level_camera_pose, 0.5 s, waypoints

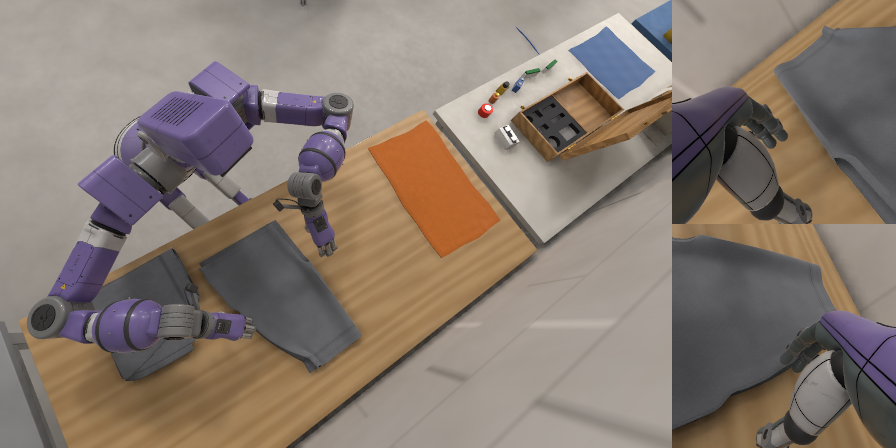R -180 972 11, -9 100 0, 99 9 -12, 70, tips 15 5 124, 21 89 125, 4 89 126, -13 90 122. L 50 934 251, 0 100 1, -53 -1 85, 70, tips 15 -4 124, 21 -89 126, 4 -89 126, -13 -89 122. Base. Camera 1868, 11 94 31, 99 -12 0
R455743253491600500599509488070t500500500i500500500m500500500r500500500 L512734313500600501447499585070t500500500i500500500m500500500r500500500 B500500500

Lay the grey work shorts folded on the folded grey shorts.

R461742263499600500575500433070 L506744297500600500444500583070
